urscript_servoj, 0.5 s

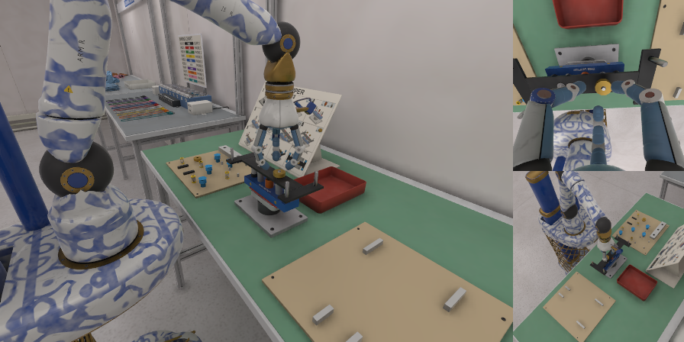R joints 4 11 -11 108 3 62 107, 447 -96 1016, 0 1 -100, -56 -83 0, 44, tips 0 -30 146, 26 15 147, -26 15 147. Torso joints 505. Base. Camera 92 -544 1269, 49 75 -44, 83 -56 -1
servoj([0.0746, 0.1893, -0.1956, 1.8812, 0.0486, 1.0812, 1.8720])
rq_move(176)
set_thumb([0.000, -0.030, 0.146])
set_index([0.026, 0.015, 0.147])
set_middle([-0.026, 0.015, 0.147])
set_torso([0.505])
set_base([0.000, 0.000, 0.0000])

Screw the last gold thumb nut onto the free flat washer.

servoj([-0.0840, 0.1132, -0.0362, 1.8992, 0.0080, 1.1385, 1.6669])
rq_move(175)
set_thumb([0.000, -0.031, 0.146])
set_middle([-0.025, 0.014, 0.147])
